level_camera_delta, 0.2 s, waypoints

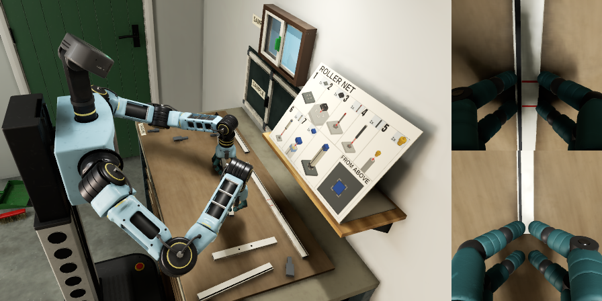R 70 855 838, -3 95 31, 100 0 9, 2, tips 19 -9 131, 19 10 131, -19 9 131, -19 -10 131. L 45 911 1095, 0 100 0, 100 0 9, 19, tips 19 18 129, 19 -17 129, -19 -17 130, -19 18 130. Base. Camera 937, 3 60 80, 100 -6 0

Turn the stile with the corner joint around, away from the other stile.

R500486500502501500501t500500500i500500500m500501501r500500500 L500495500500500500485t500488496i500519492m500520492r500480492 B500500500
